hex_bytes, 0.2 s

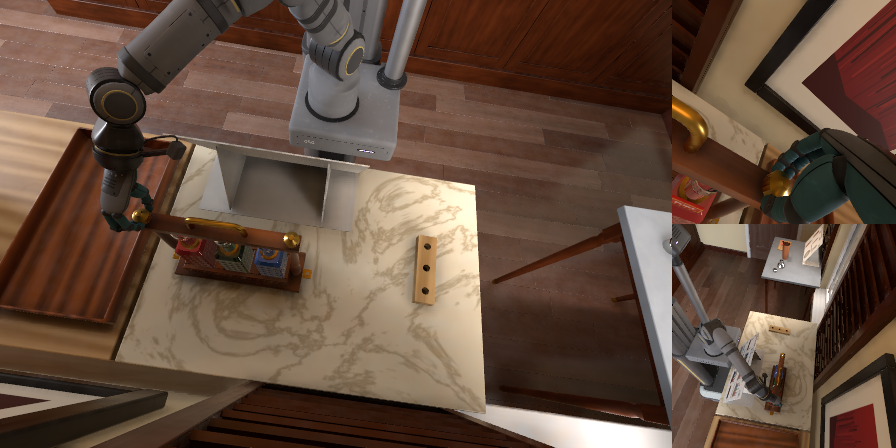R -310 549 235, 1 100 1, -42 2 -91, 21, tips 12 22 104, 20 55 105, 5 57 105. Base. Camera 802, 7 92 39, 100 -8 0

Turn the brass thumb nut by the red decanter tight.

80680180A7FD80DCF1ECB8008008008027F080380B7F3804800800800
